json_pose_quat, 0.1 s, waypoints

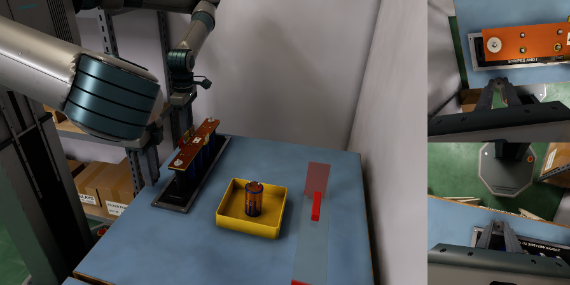R 360 -40 34, 1 0 -100, 4 100 0, 29. L 386 216 36, 0 0 -100, -4 -100 0, 28. Base. Camera 699 -665 557, -21 83 -52, 97 22 -3
{"right": {"position": [0.360, -0.040, 0.034], "rotation": [0.003, 0.019, 1.000, 0.000], "gripper": 0.029}, "left": {"position": [0.386, 0.216, 0.036], "rotation": [0.000, 1.000, -0.022, 0.002], "gripper": 0.028}, "base": [0.000, 0.000, 0.000]}

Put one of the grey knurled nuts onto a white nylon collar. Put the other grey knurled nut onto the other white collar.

{"right": {"position": [0.359, -0.039, 0.075], "rotation": [0.002, -0.087, 0.996, 0.000], "gripper": 0.000}, "left": {"position": [0.386, 0.216, 0.076], "rotation": [0.001, 0.997, 0.081, 0.000], "gripper": 0.000}, "base": [0.000, -0.001, 0.000]}
